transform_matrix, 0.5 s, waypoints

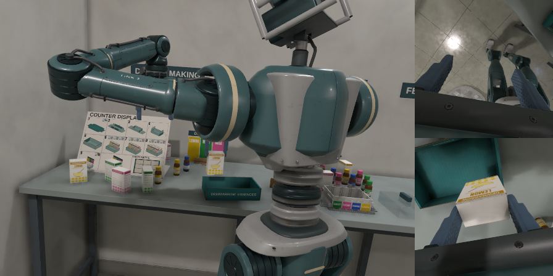R 480 -19 166, 0 0 -100, 28 96 0, 66. L 316 288 348, 0 -1 -100, 0 -100 1, 90. Base. Camera -551 519 482, 88 -42 -21, -42 -91 7
right matrix: -0.959 0.284 -0.003 0.480 0.284 0.959 0.004 -0.019 0.004 0.003 -1.000 0.166; gripper: 0.066
left matrix: 1.000 0.000 -0.002 0.316 0.000 -1.000 -0.006 0.288 -0.002 0.006 -1.000 0.348; gripper: 0.090
base: 0.000 0.000 0.000

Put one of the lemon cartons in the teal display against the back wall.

right matrix: -0.959 0.283 -0.002 0.480 0.283 0.959 0.006 -0.018 0.003 0.005 -1.000 0.102; gripper: 0.064
left matrix: 1.000 0.000 -0.002 0.316 0.000 -1.000 -0.005 0.288 -0.002 0.005 -1.000 0.348
